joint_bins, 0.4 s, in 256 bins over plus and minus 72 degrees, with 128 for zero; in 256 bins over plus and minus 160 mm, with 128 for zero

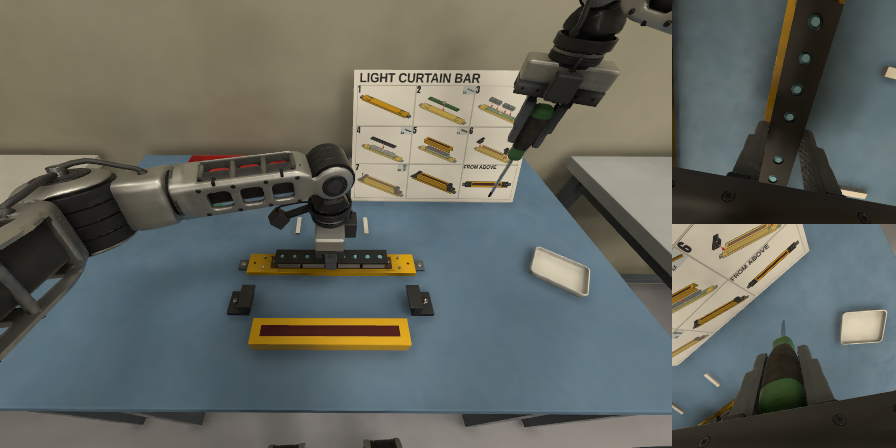R joints 104 50 -98 70 -82 96 -132, 526 -361 227, 0 0 -100, -48 -88 0, 29. L joints 72 13 -88 90 72 -88 -15, 413 -6 39, 0 0 -100, 100 -5 0, 31. Torso joints 461. Base. Head -2 49. Camera 118 -3 471, 66 -3 -75, -4 -100 0

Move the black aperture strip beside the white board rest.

128 128 128 128 128 128 128 45 129 128 129 129 129 127 128 0 128 128 128 128 128 128
